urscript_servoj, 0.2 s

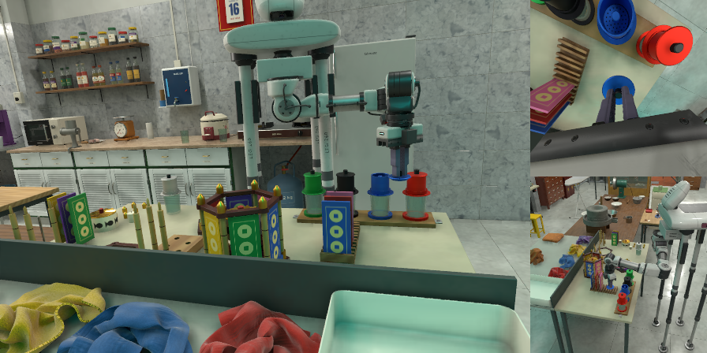R joints -85 89 81 105 89 98 -41, 652 268 179, 1 1 -100, -36 93 0, 13. Torso joints 647. Base. Camera 1581 -62 416, -97 -3 -24, -1 100 -8
servoj([-1.4888, 1.5604, 1.4222, 1.8378, 1.5509, 1.7125, -0.7169])
rq_move(225)
set_torso([0.647])
set_base([0.000, 0.000, 0.0000])

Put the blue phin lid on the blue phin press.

servoj([-1.6288, 1.6000, 1.4303, 2.0074, 1.4846, 1.6849, -0.7541])
rq_move(235)
set_torso([0.646])
set_base([0.000, 0.000, 0.0001])
